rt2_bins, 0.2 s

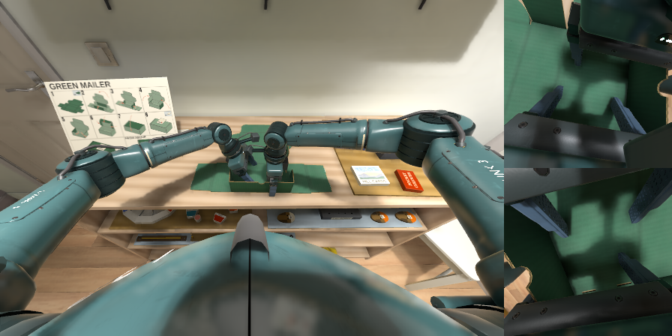R 474 -76 14, 2 -1 -100, 100 -4 2, 107. L 507 -8 18, -3 -50 -87, -100 7 -1, 89. Base. Head -1 49. Camera 102 -1 514, 65 -1 -76, -1 -100 0

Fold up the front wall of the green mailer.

0 128 128 128 128 128 128 5 134 129 158 131 128 131 48 128 128 128 128 128
